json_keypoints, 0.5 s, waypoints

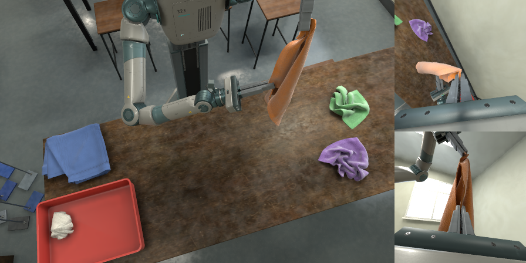R 579 155 476, 24 88 41, 97 -26 0, 3. L 572 193 720, 62 -17 -77, 71 -28 64, 4. Base. Camera 1010 -206 1238, -40 8 -91, 27 96 -4
{"right": {"points": [550.9, 49.4, 426.4, 568.2, 158.1, 475.6, 590.4, 152.1, 475.7]}, "left": {"points": [497.2, 213.8, 812.0, 580.1, 190.0, 727.7, 563.3, 196.6, 712.6]}, "base": [0.0, 0.0, 0.000]}

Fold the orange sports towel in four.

{"right": {"points": [549.3, 37.2, 439.5, 568.1, 148.6, 481.3, 587.4, 143.5, 481.3]}, "left": {"points": [497.5, 216.0, 808.9, 579.4, 193.5, 723.5, 565.1, 199.3, 710.7]}, "base": [-0.2, 0.4, 0.000]}
